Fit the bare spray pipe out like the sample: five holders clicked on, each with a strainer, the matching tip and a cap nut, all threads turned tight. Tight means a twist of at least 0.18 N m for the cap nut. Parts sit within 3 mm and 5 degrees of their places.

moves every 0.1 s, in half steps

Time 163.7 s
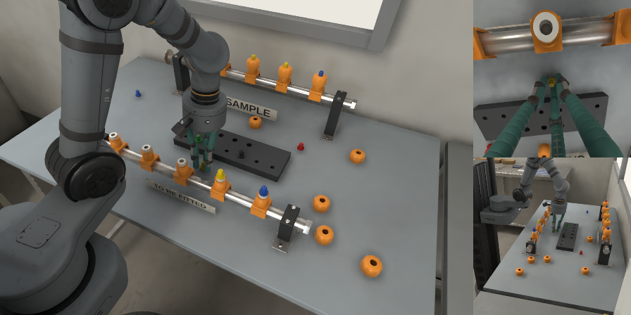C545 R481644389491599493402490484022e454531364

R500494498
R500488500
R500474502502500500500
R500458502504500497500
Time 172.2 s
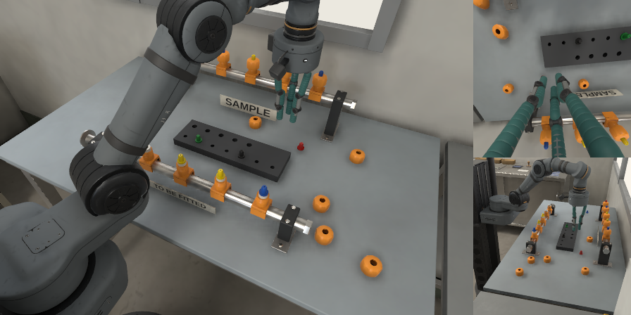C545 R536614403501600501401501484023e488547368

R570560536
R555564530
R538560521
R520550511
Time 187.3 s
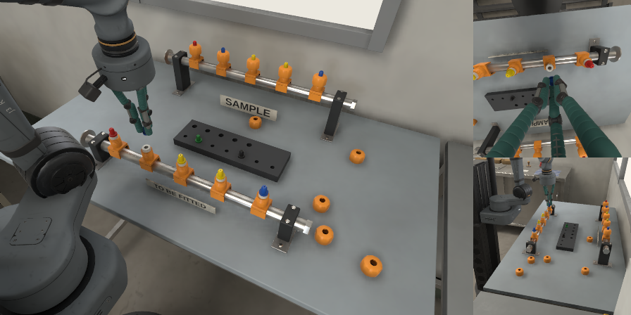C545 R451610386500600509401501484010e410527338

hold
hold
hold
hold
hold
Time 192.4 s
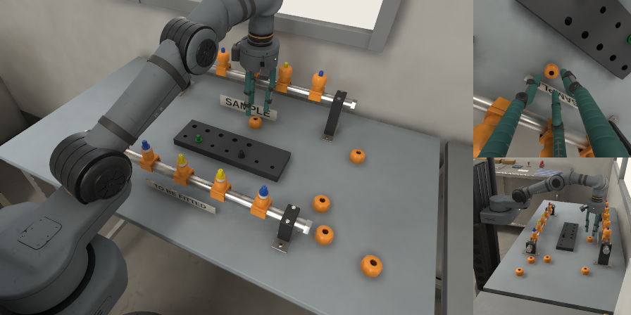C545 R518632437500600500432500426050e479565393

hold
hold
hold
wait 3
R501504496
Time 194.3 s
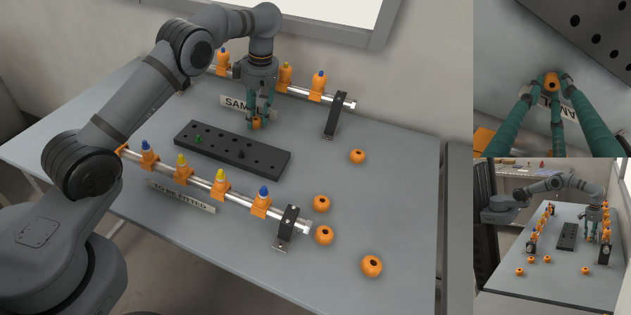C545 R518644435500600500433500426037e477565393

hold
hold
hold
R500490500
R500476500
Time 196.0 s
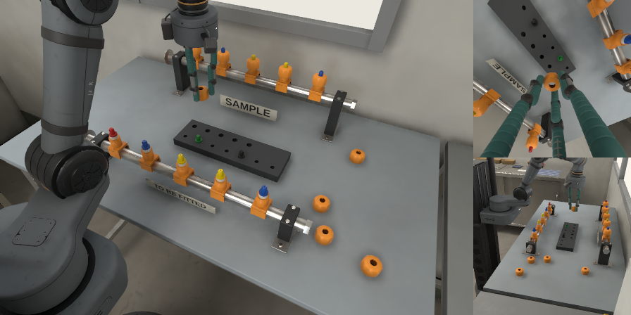C545 R478608419500600501463501407037e445533373

R397502459498474502500
R397502459498474500500
R397500459498474500500
R397500459498474500500
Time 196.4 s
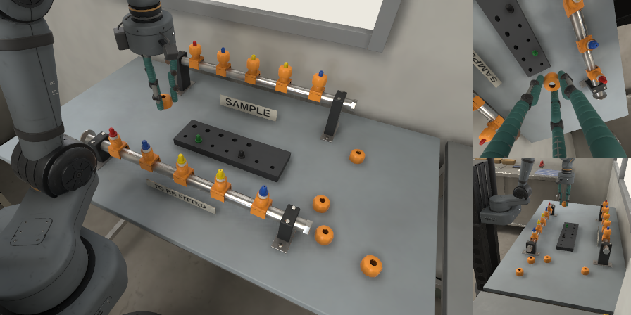C545 R455608411501600501482501402037e428528360

R399500461498474502500
R399500461498474502500
R401500461498474502500
R405500464498476500500e453498457
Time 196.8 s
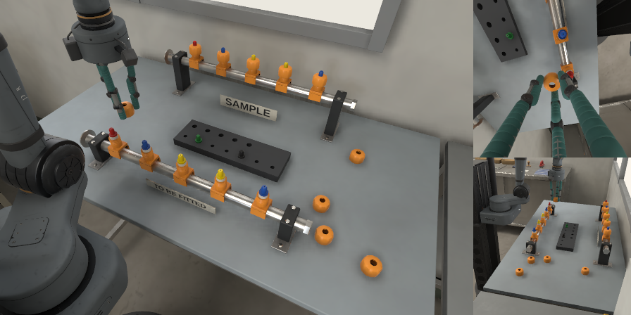C545 R433608402500600501502501400037e415526347

R423502471498482500500e463500467
R444502478498486502500e476500475
R468500487498492502500
R485500494498496502500
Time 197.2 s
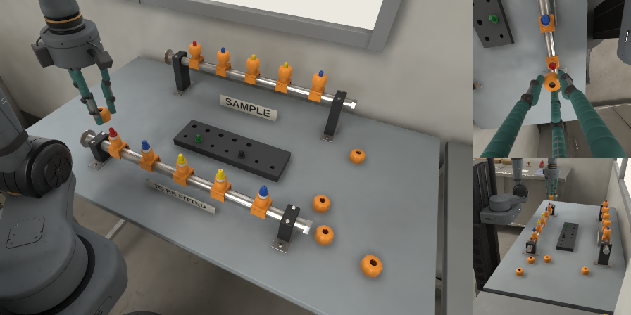C545 R422608398500600500511500401037e409526341

hold
hold
hold
hold
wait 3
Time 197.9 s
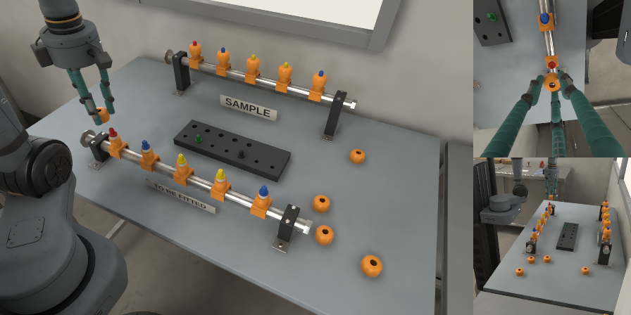C545 R422608398499600500512500401037e409526341

R505500495500496500500
R513502492500492500500
R523510488500486500500
R526520486500482498500
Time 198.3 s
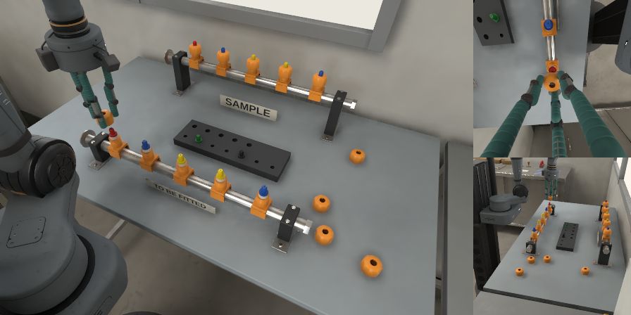C545 R425610396499600500520500402037e410526340

R519532489500486498500
R509536495
R504532497500498500500
R502526500502498500500
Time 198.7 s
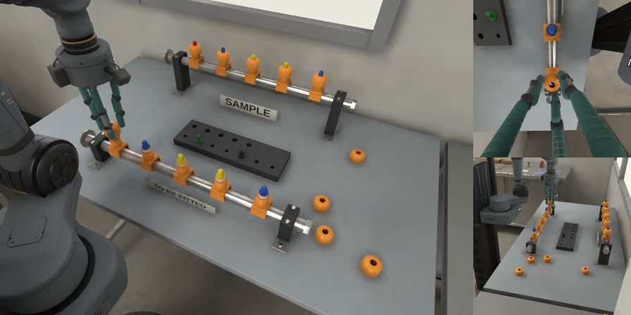C545 R427617395500600499525500403037e411526341

R500520500502494500500
R500518500500488500500
R500516500500478500500
R500514502500468500500
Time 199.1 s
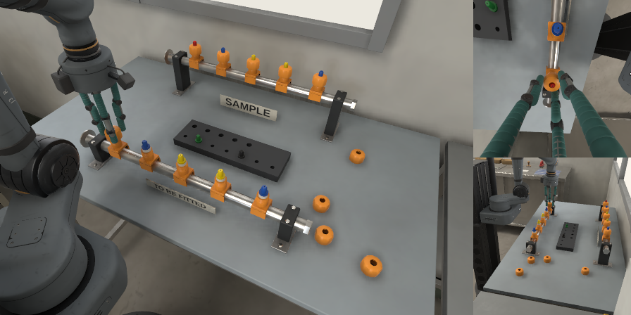C545 R427620395500600500537500407037e412526342

R500516502500464500500
R502514502502464498500
R502512502502470498500
R500508502502478500500
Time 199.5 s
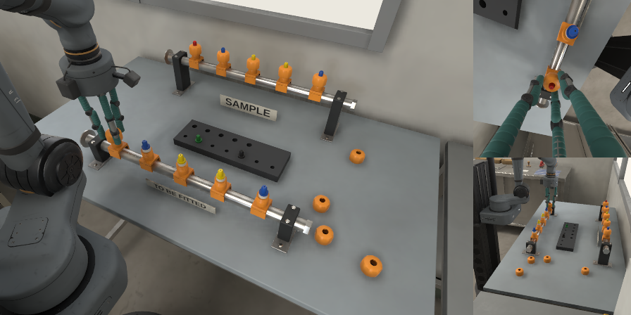C545 R427621395500600500558500418036e413526342

R502500502500488500500
hold
hold
R502500502500520500500
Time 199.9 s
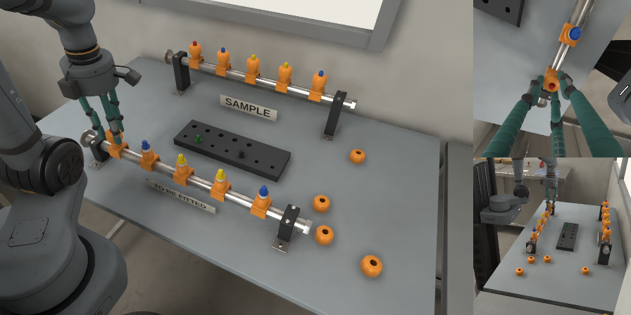C545 R427621395500600500559500419036e414526342

R502502502500544500500
R500502502500570498500
R500502502500590498500e475500506
R500502502500600500500
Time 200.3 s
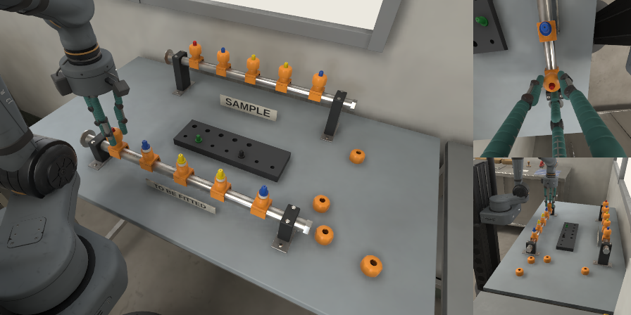C545 R427621395500600500506500400036e410526343

R500502502500602500500
R500502502500604500500
R500502502500602500500
R500502502500602500500
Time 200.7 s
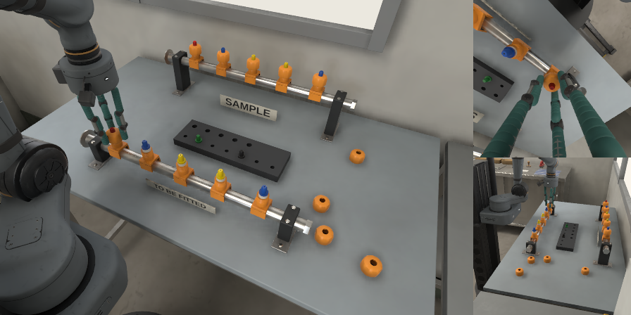C545 R427621395500600499434499425036e407526344

R500502502502602502500
R500502502502604502500
R500502502502602500500
R501502504500602500500
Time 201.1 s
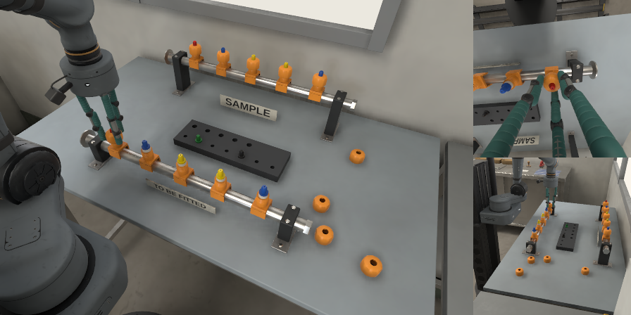C545 R427622394500600499400500492036e405526345

R501502504500602500500
R501502504502602500500
R501502504502604500500
R501502504502602500500
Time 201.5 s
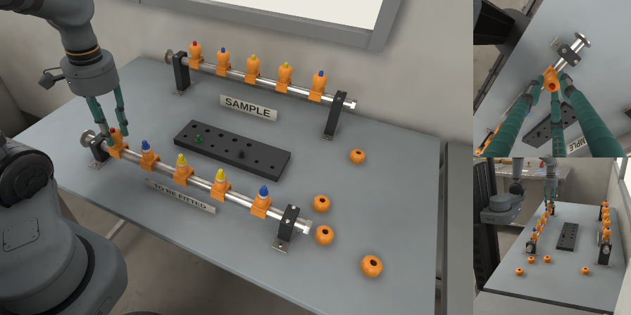C545 R427622394500600499424501565036e404526346

R501502504502602500500
R501502504502602500500
R501502504502602500500
R501502504502604500500
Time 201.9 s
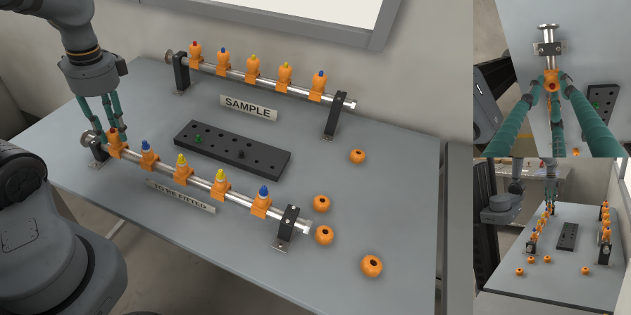C545 R427622394500600499491501600036e402526347

R501502504502602500500
R501502504502602500500
R501502504502602500500
R501502504502602500500
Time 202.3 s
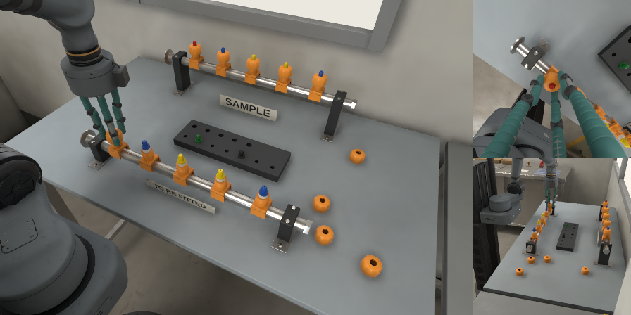C545 R427622394499600499563501578036e402526347

R501502504502604498500
R501502504502604498500
R501502504502602500500
R501502504502600500500
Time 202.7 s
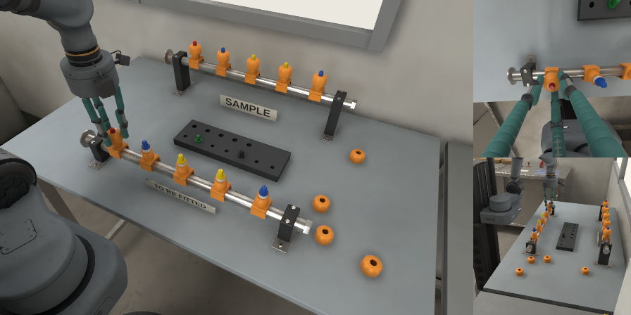C545 R427622394500600499599500511036e401527347

R501502504502596500500
R501500504502574500500
R501500504502548500500
R501500504502524500500
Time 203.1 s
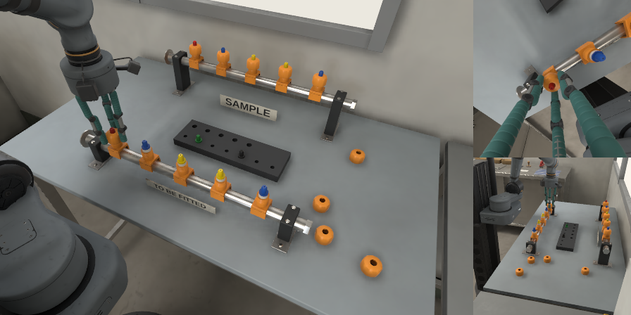C545 R427622394500600499593499465036e400527347

hold
hold
R501500504502500500510
hold
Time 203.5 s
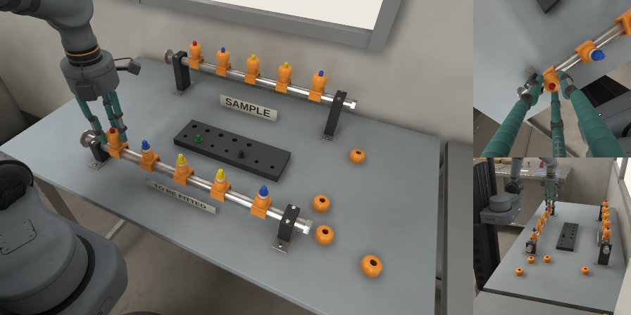C545 R427622395500600499593499463040e400527347

hold
hold
R500500498502498500500
R500500500500480500500
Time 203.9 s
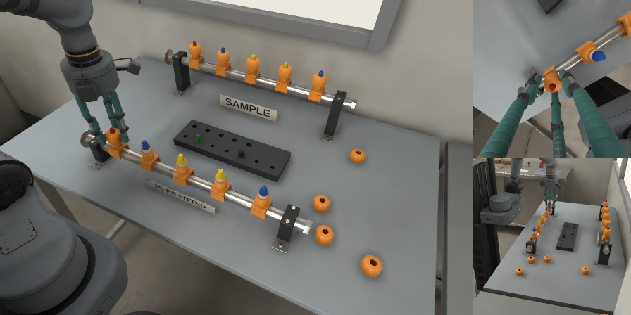C545 R427622395500600500594500466046e400527347

R500500500500456500500
R500500500500428500500
R500500500500408500500
R500500500500398500500e498502502
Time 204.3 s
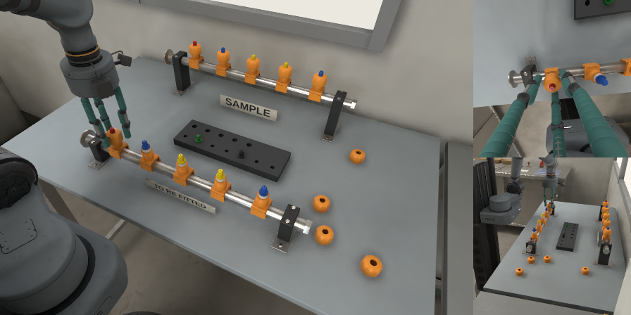C545 R427622395500600500597500524046e401526347

R500500500500396500500
R500500498500396500500
R502500502502396500500
R500502502500396500500
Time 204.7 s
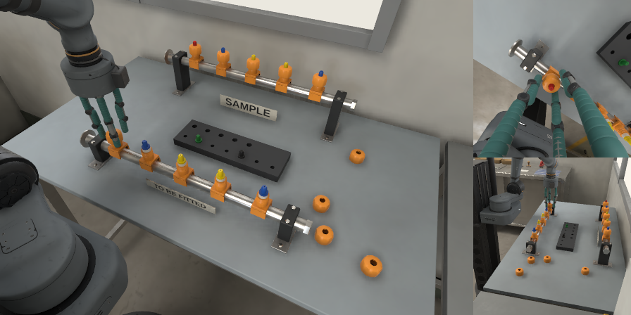C545 R427622395500600500550500586046e401526346

R498500500500396500500
R500500498500398500500
R502500498500398500500
R500500500500396500500
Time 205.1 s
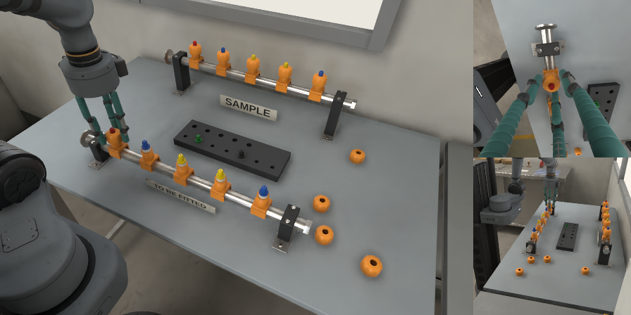C545 R427622395500600500474500596046e402526346

R500500500500396500500
R500500500500398500500e500500502
R500500500500396500500
R498500500500396500500
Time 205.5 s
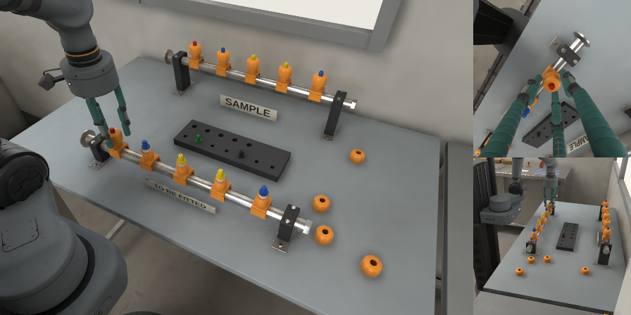C545 R427622395500600500413500549046e402526346

R500500500500396500500
R502500500500398500500
R500500500500396500500
R500500500500398500500
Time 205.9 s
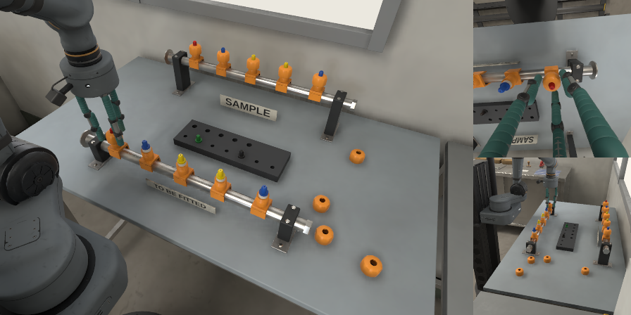C545 R427622395500600500404500472046e404526345

R500500500500398500500
R500500500500396500500
R500500500500396500500e508500501
R500500500500398500500
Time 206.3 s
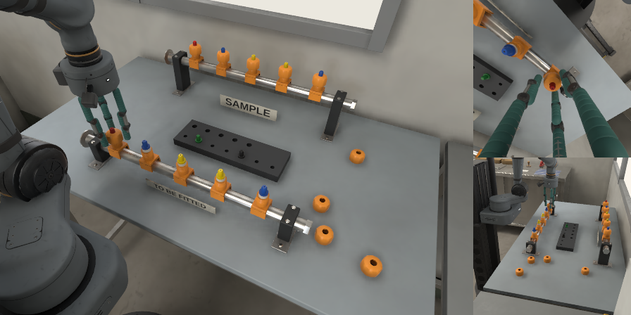C545 R427622395500600500453500412046e407526344

R500500500500402500500
R502500500500426500500
R502500500500452500500
R498500500500478500500
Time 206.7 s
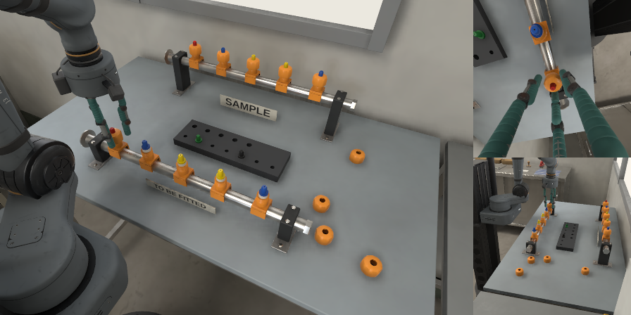C545 R427622395500600500501500400046e409526343

hold
R500500500500500500500
R500500500500500500487
hold
hold
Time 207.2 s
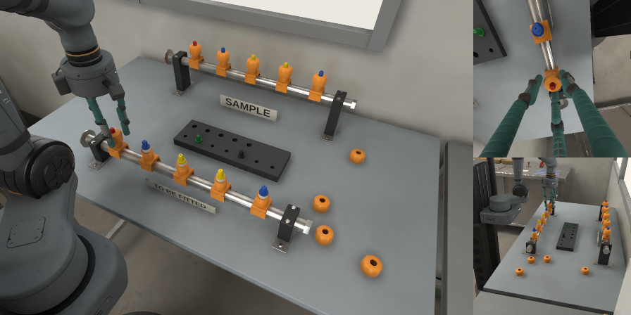C545 R427622395500600500502500400040e410526343

hold
hold
hold
R502500502500504500500
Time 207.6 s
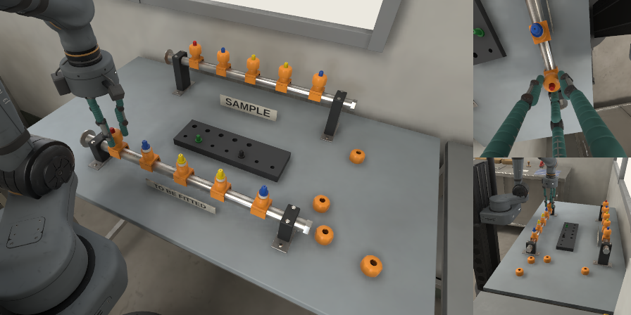C545 R427622395500600500502500400037e410526343

R502500502500522500500
R502500502500546500500
R500500502500574500500
R500500502500596500500
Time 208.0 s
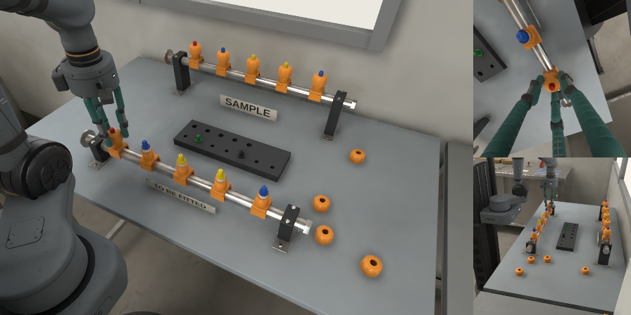C545 R427622394500600500468500405037e408526344

R500500502500604500500
R501500504500606500500
R501500504502606500500
R501500504502606500500
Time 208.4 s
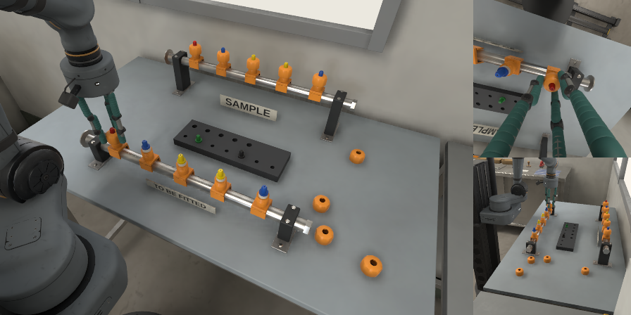C545 R427622394500600499409500458037e406526345

R501500504502606500500
R501500504502604500500
R501500504502604500500
R501500504502606500500
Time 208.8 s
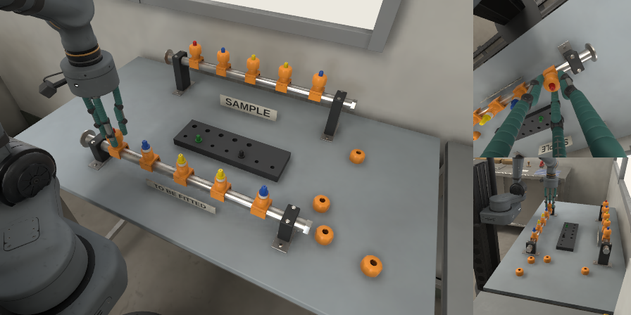C545 R427622394500600499407501536037e404526346

R501500504502606500500
R501500504504604499500
R501500504504604499500
R501502504502606500500
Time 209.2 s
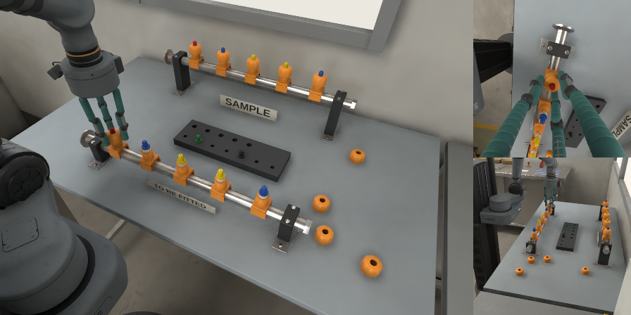C545 R427622394500600499462501592036e403526346

R501502504502606500500
R501502504502606500500
R501502504502606500500
R501502504502606500500
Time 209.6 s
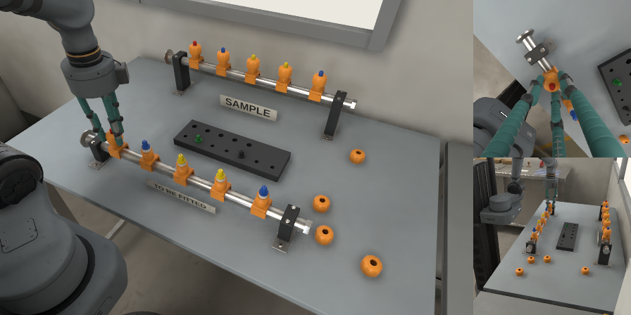C545 R427622394500600499541501591036e402526347

R501502504502606500500
R501502504502602500500
R501502504500580500500
R501502504500556500500
